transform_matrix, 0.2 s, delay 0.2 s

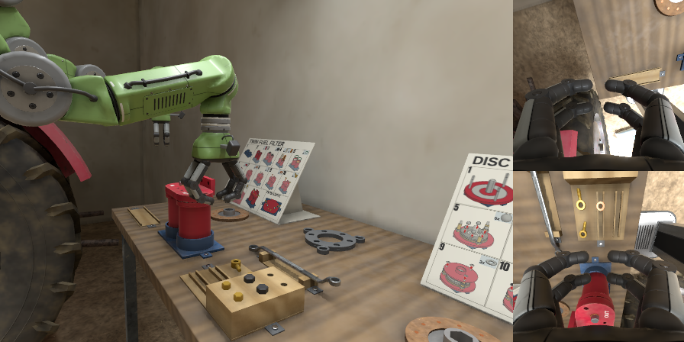R 466 -159 951, 0 1 -100, -100 0 0, 23, tips 18 -19 130, 18 20 130, -18 19 131, -18 -19 131. L 528 458 1032, 0 0 -100, -24 -97 0, 15, tips 19 15 131, 18 -16 131, -18 -15 131, -18 16 131. Base. Camera 195 -734 1109, 54 83 -14, 84 -54 2
right matrix: 0.005 -1.000 -0.001 0.466 -1.000 -0.005 0.010 -0.159 -0.010 0.001 -1.000 0.951; gripper: 0.023; thumb: 0.018 -0.019 0.130; index: 0.018 0.020 0.130; middle: -0.018 0.019 0.131; ring: -0.018 -0.019 0.131
left matrix: 0.972 -0.236 -0.004 0.528 -0.236 -0.972 -0.004 0.458 -0.003 0.005 -1.000 1.032; gripper: 0.015; thumb: 0.019 0.015 0.131; index: 0.018 -0.016 0.131; middle: -0.018 -0.015 0.131; ring: -0.018 0.016 0.131
base: 0.000 0.000 0.000

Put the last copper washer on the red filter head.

right matrix: 0.004 -1.000 -0.002 0.459 -1.000 -0.004 0.001 -0.216 -0.001 0.002 -1.000 0.894
left matrix: 0.972 -0.236 -0.004 0.529 -0.237 -0.972 -0.003 0.458 -0.004 0.004 -1.000 1.032; thumb: 0.019 0.016 0.131
